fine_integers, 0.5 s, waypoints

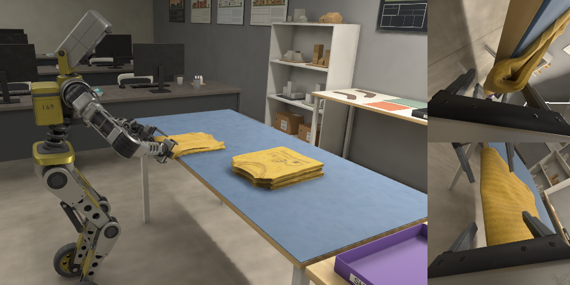R 471 -117 3, 58 70 -42, 58 2 82, 98. L 469 20 5, 62 -67 -41, 57 2 82, 98. Base. Camera -133 -1731 646, 44 84 -32, 89 -46 3
47127,-11736,274,13757,21423,16107,9840,46855,2010,473,16516,11288,1937,9805,0,0,0

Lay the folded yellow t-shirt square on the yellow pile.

49325,-11723,428,13785,21429,16089,9840,49030,2013,632,16513,11284,1937,9805,20,1,0
